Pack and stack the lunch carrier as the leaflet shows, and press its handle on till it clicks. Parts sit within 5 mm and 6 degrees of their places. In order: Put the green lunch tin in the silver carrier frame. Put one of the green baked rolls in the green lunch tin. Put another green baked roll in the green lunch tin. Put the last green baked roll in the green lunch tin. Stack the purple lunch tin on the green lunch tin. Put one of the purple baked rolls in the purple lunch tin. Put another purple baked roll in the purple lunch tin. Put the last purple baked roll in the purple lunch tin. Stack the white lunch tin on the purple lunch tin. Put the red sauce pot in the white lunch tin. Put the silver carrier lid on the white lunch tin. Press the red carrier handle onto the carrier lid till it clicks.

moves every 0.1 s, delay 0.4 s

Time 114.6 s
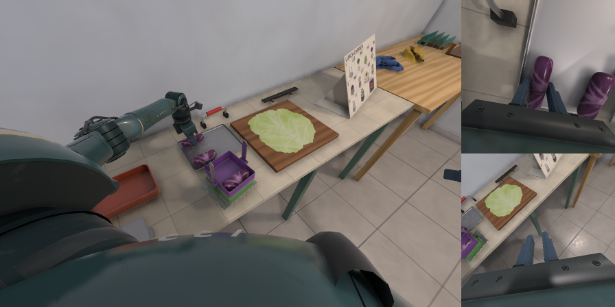C549 R613579305506571571600499492018e626558195 L457650397510599507556500417034e428575325 E527549

L509462488500499500500
L516466478500498500500
L524473468500497500500
L528478463500497500500
L530480461499497500500
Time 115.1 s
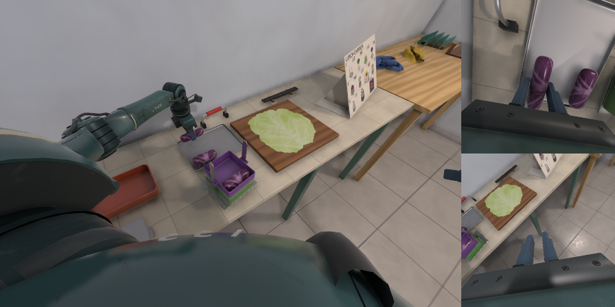C549 R613579305506571571600500492018e627558195 L458639396510599507556500417033e424573324 E527549

L530481460499497500500
L531483460499497500500
L531485460500497499500
L532489459499497499500
L532497459499497500500
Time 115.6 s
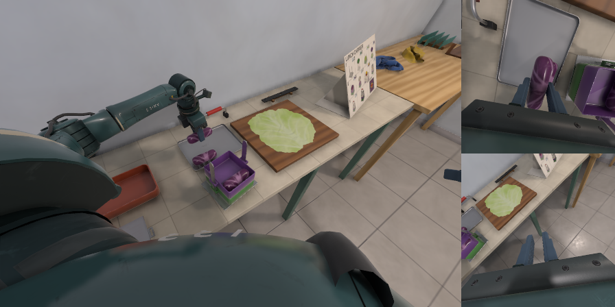C549 R613579305506571571600500492018e626558195 L473624376509599508560501420033e414571320 E527549

L530504461499497500500
L524509468500498500500
L517509477500498500500
L509506488
hold
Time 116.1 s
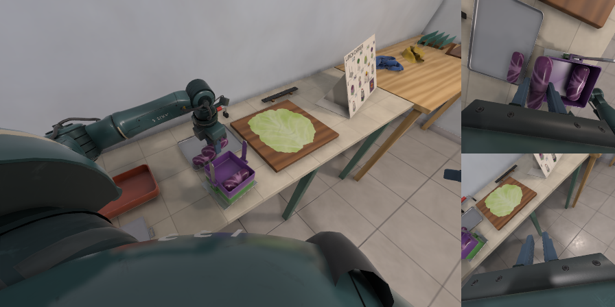C549 R613579305506571571600499492018e627558195 L487620357509599508564500423033e415574319 E527549

hold
L500509501
L500519502500501500500
L499526501
L499526501
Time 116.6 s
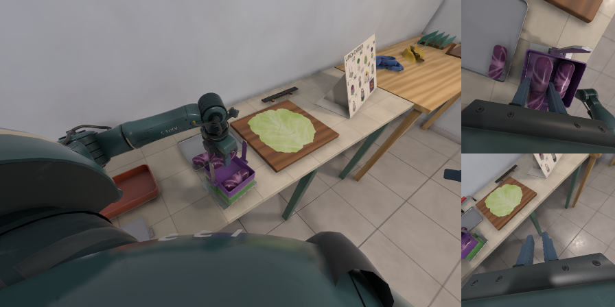C549 R613579305506571571600499492018e627558195 L493623349509599508566500425033e419578319 E527549

L500522500
L500516500500500500508
L500508500
hold
hold
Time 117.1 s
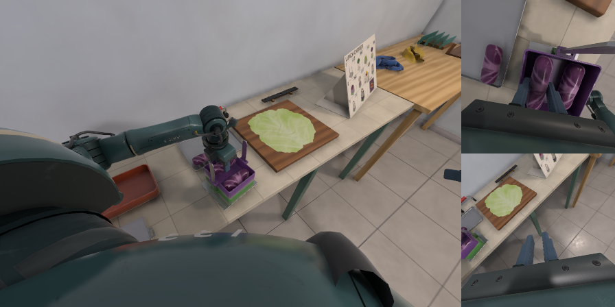C549 R613579305506571571600499492018e626558195 L493634350509599508566500424033e419580317 E527549

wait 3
L500489500
L499479500500500499500e498497502
L500475500
L501480498
L511488489
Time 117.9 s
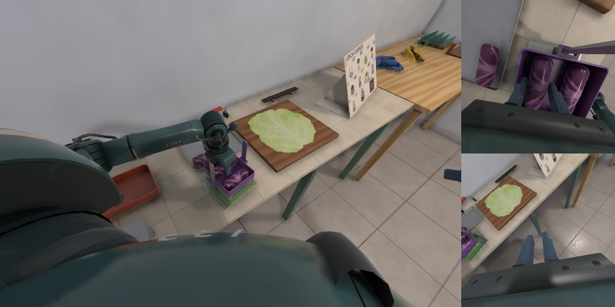C549 R613579305506571571600499492018e626558195 L493637350509599508566500424041e419582316 E527549

L518497480
L515501483
L506501493
hold
L500500501500500500460
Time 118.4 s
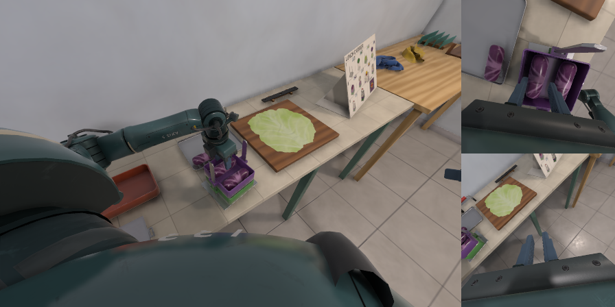C549 R613578305506571571600499492018e627558196 L495627348510599508566500425041e419580317 E527549

hold
L500500500
hold
hold
hold
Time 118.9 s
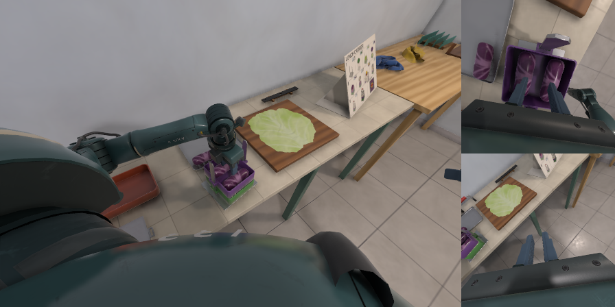C549 R613578305506571571600499492018e627558196 L498627344510599508566500425036e422582318 E527549

hold
hold
L500508500
L501516500
L501520499
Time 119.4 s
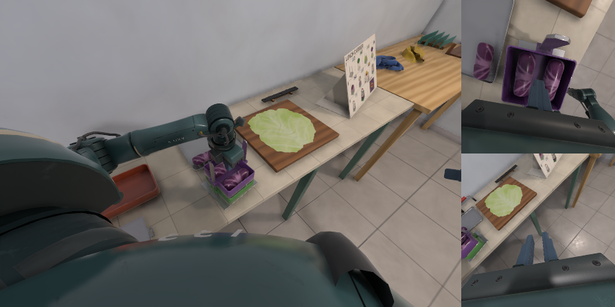C549 R613578305506571571600500492018e627558196 L498627344510599508566500424000e422582318 E527549

L500519499
L499514501
L499509502500500500522
hold
L500502500
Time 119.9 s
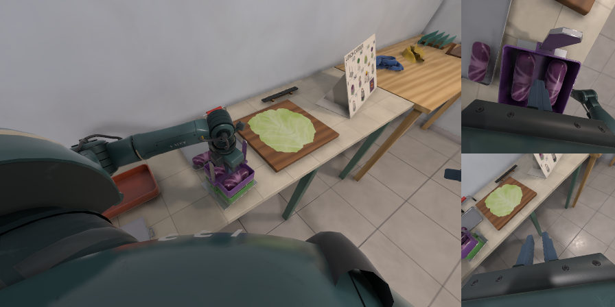C549 R613578305506571571600500492018e627558196 L499632344510599508566500425000e422583316 E527549

hold
hold
hold
L500487500
L499473500
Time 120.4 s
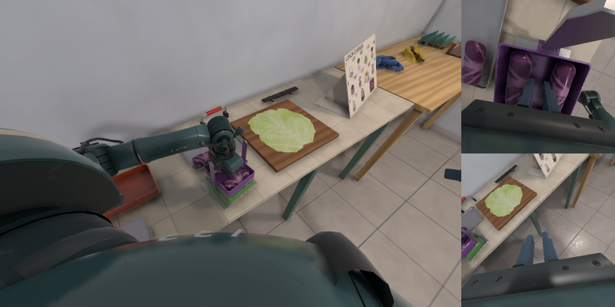C549 R613578305506571571600499492018e627558196 L498637344509599508566500425022e422584316 E527549

L496462504
L492460509500501500525
L482466519500503500500
L473476529500505500500
L466488535500506500500
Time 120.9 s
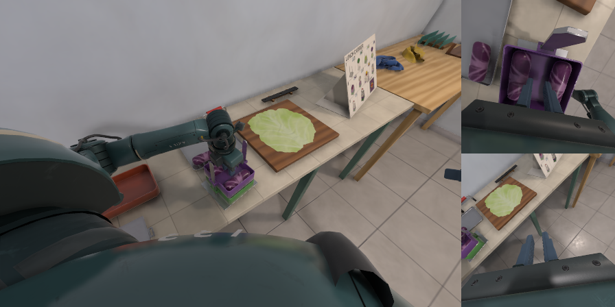C549 R613578305506571571600500492018e626558196 L498627345510599508566500425022e421581318 E527549

L465497537500506500500
L467510536500505500500
L470521533500504500500
L475534526500503500500
L482540519500503500500
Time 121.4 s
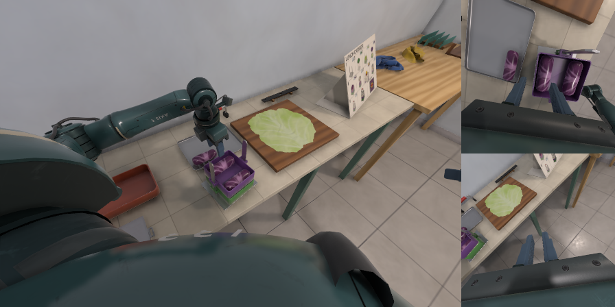C549 R613578305506571571600500492018e627558196 L484617359510599507559500419047e413572319 E527549

L489537512
L493527508
L496515503501501500500
hold
hold
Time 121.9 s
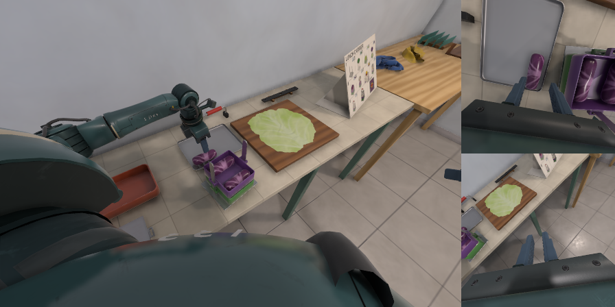C549 R613578305506571570600499492018e627558195 L473633372511599506554499416047e412573317 E527549

hold
hold
L501508500
L503516500
L503522499
L502522500
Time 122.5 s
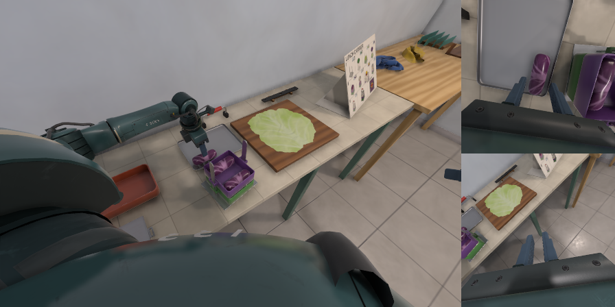C549 R613578305506571571600499492018e627558196 L472637372511599507554500416047e412574317 E527549

L501521500
L501517500
L501509501
hold
L500500500
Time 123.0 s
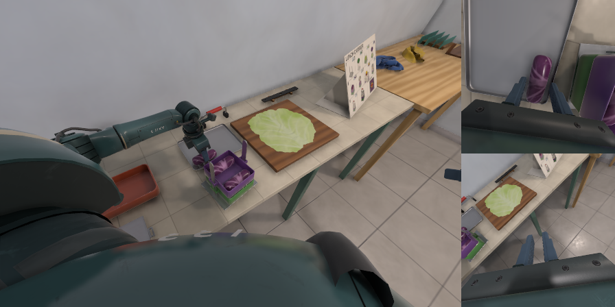C549 R613578305506571571600500492018e627558196 L472645372511599506554500416047e414577316 E527549

L500500500500500500497
L500500500500500501496
hold
L500500500500500500497
hold
L500500500500500500497
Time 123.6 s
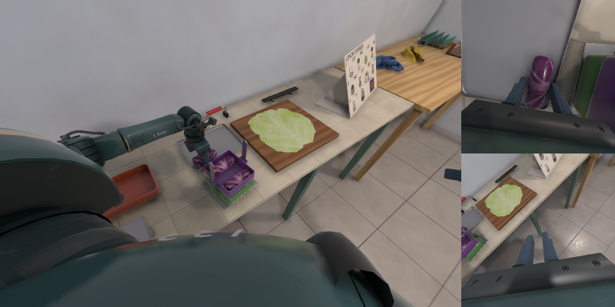C549 R613578305506571571600500492018e627558196 L473649372511599507554500416043e416579316 E527549

hold
hold
hold
L500500500500500500497
L500500500500500500496
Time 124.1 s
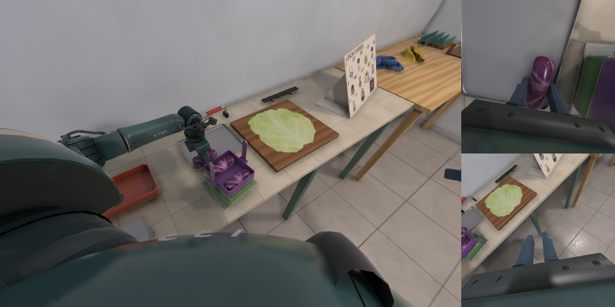C549 R613578305506571571600500492018e627558196 L473649372510599507554500416038e416579316 E527549

hold
hold
L500486500
L501471499
L504459496
L508457490500499500500
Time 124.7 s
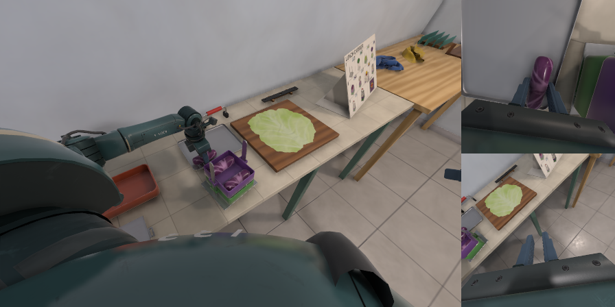C549 R613578305506571571600500492018e627558196 L473649372510599507554500416034e416579316 E527549

L515457483500497500500
L522460475499496500500
L528466469499495500500e506502502
L532474465500495500500
L535489461500494500500
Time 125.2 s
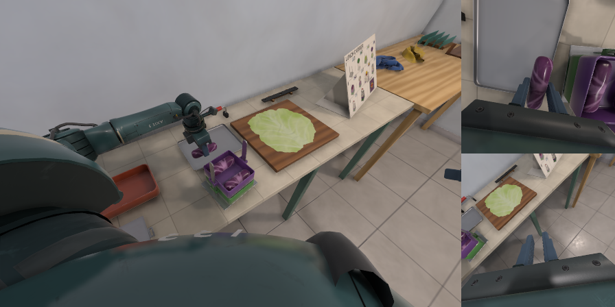C549 R613578305506571571600499492018e627558196 L475632370510599507555500416034e412573318 E527549

L535502462500494500500
L529509468499495500500
L520509477499497500500
L511505487
hold
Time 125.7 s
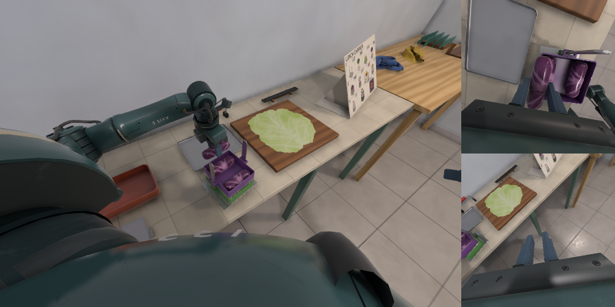C549 R613579305506571571600499492018e627558196 L489619355509599508561501421034e416575319 E527549

hold
hold
L500511501500499500500
L500521500
L500523499
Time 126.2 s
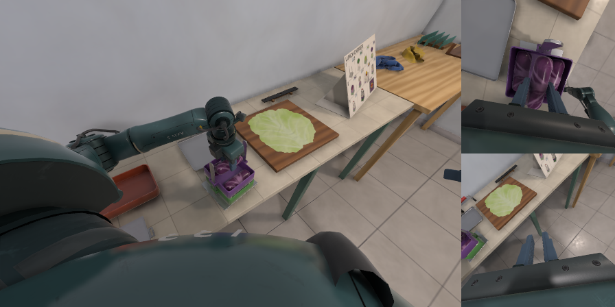C549 R613579305506571571600500492018e626558195 L498623344509599508565500424034e422580319 E527549

L500517500500500500507
L500510500
hold
hold
R500500500
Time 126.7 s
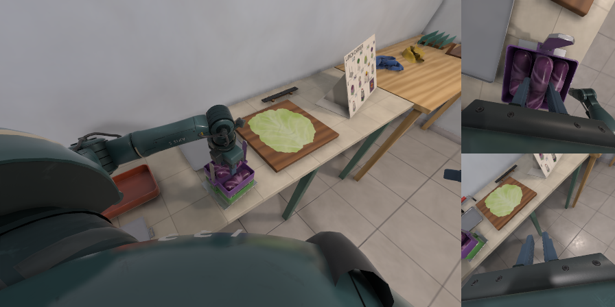C549 R613579305506571571600499492018e626558195 L498630344509599508566500425034e422583317 E527549

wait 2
L500488500
L500474502501500499500
L500462511503499496500
L501458520505499494500
L501457528507500492500
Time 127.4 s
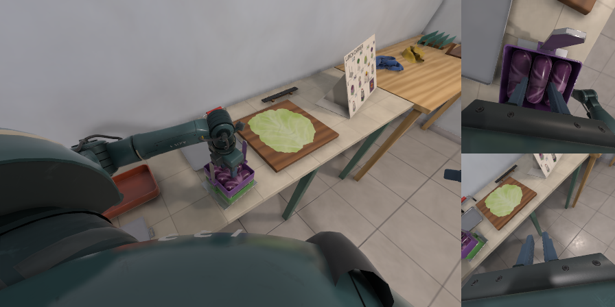C549 R613579305506571571600500492018e626558195 L498631344509599507566500425041e422582317 E527549

L502457532508501491500
L501459535509500490500
L501463536509500490500
L501476532508500491500
L501489524507500493500
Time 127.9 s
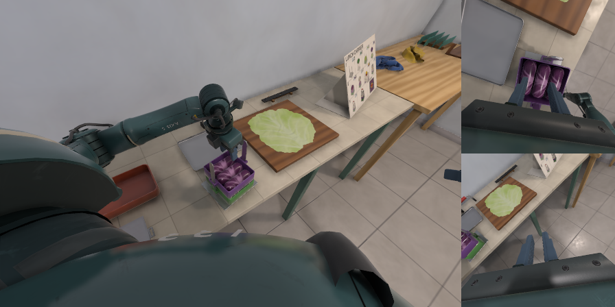C549 R613579305506571571600500492018e626558195 L498611353518597516566500425041e419575321 E527549

L500498514504500496500
hold
hold
hold
hold
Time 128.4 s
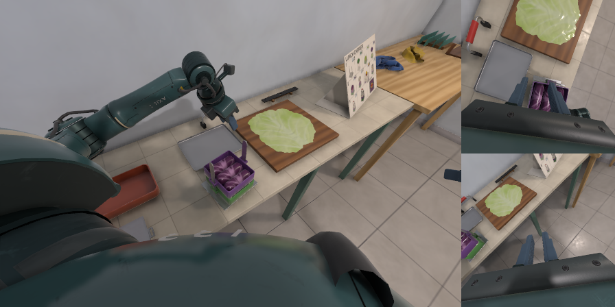C549 R613579305506571571600500492018e626558195 L499598368532591528566500425041e417572322 E527549

hold
B495501506
B486503518
B474506531
B464508543
L499499499 B455510554
B447511564
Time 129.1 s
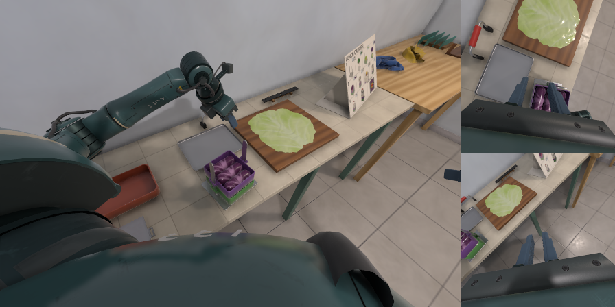C549 R613579305506571570600500492018e626558195 L499599369533590529566500425041e415572319 E527549

B441511571
B437511576
B434512579
B434512580
B436512578
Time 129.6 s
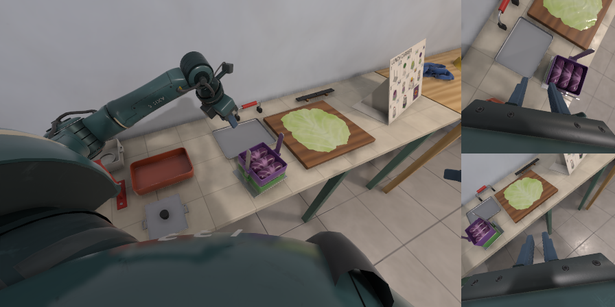C549 R613579305506571570600500492018e626558195 L499599369533590529566500425041e417572321 E527549

B439511575
B443510569
B450509561
B458509551
B468507539
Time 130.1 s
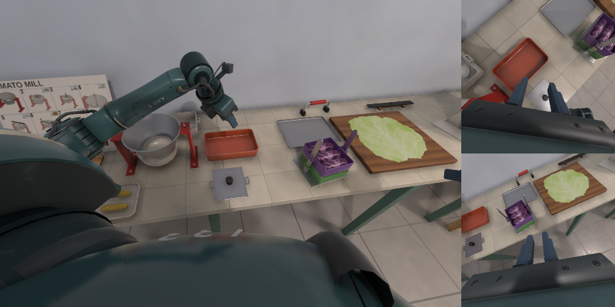C549 R613578305506571570600499492018e625558196 L499598369533590529566500425041e412572317 E527549

B478505527
B489503514
B498502506
B505505506
B509509513
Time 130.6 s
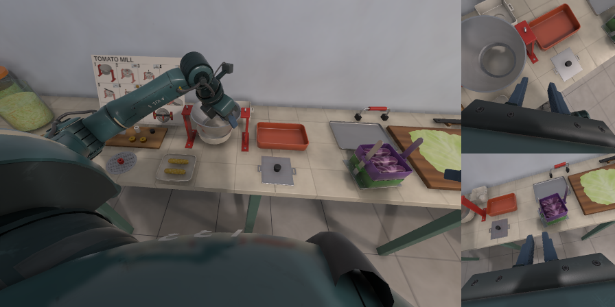C549 R613578305506571571600499492018e627558196 L499598369533590529566500425041e416572320 E527549

B513515521
B516519529
B520524535
B523528540
B526532545
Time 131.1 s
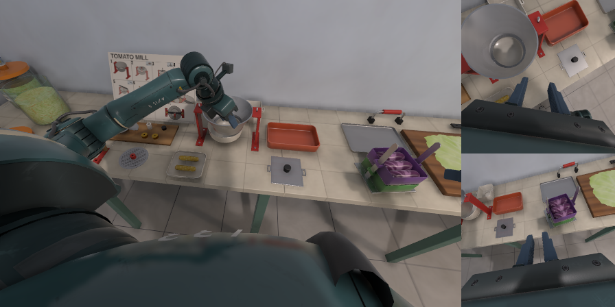C549 R613579305506571571600500492018e626558198 L499598369533590529566500425041e415572322 E527549

B528534549
B530537553
B532539556
B533541558
B534541558
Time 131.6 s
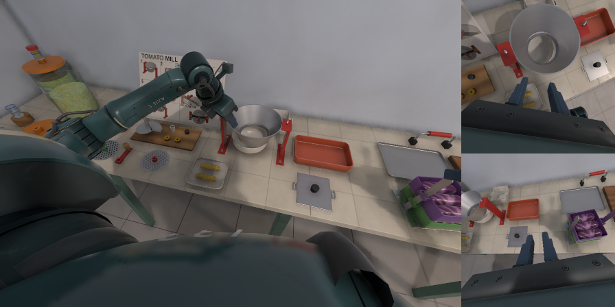C549 R613579305506571571600500492018e626558196 L499598369533590529566500425041e417572322 E527549

B534541558
B533540558
B532539557
B530537554
B529535550
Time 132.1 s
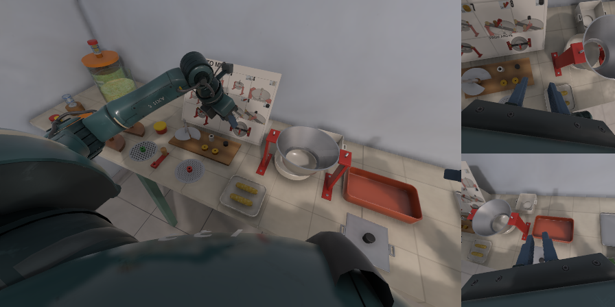C549 R613579305506571570600500492018e626558201 L499598369533590529566500425041e414572322 E527549

B526532545
B524528540
B521524535
B517520530
B513515523
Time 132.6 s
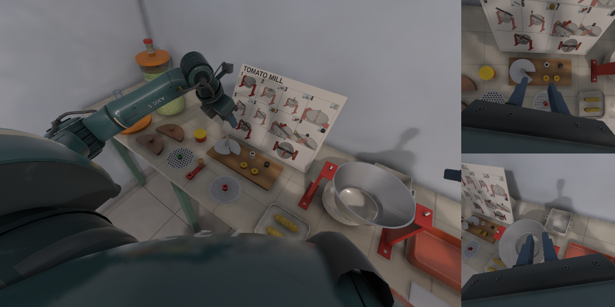C549 R613579305506571570600499492018e627558195 L499598369533590529566500425041e417572321 E527549

B509510516
B505506508
hold
hold
hold
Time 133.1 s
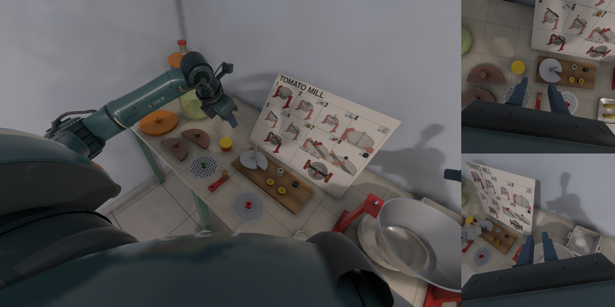C549 R613579305506571570600499492018e627558195 L499599369533590529566500425041e417572321 E527549

hold
hold
hold
hold
L497504513502500497534
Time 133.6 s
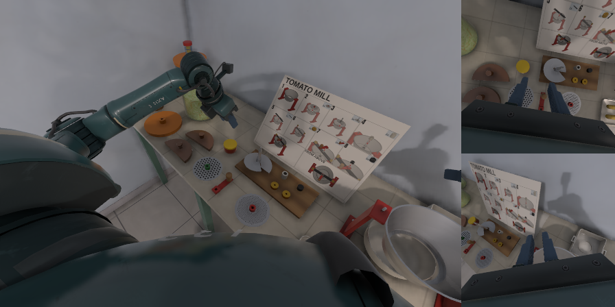C549 R613579305506571571600500492018e626558195 L499598369533590529566500425041e417572322 E527549

L494510525505500494500
L493523530507500492500
L495536528508499491500
L497546522508499491500
L499550516508499492500
L501551511508500493500
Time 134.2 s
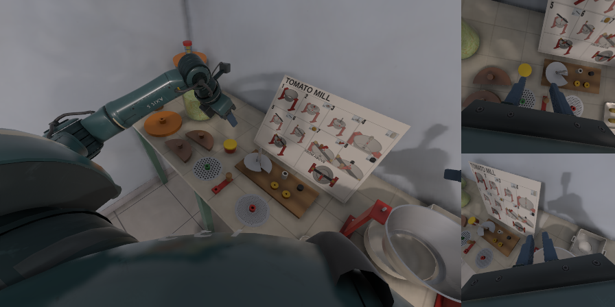C549 R613579305506571571600500492018e626558195 L498601375538587533566500425058e414573319 E527549

L502549509507500493500
L502541506505500494500
L501530504504500496500
L500515502
L500505501
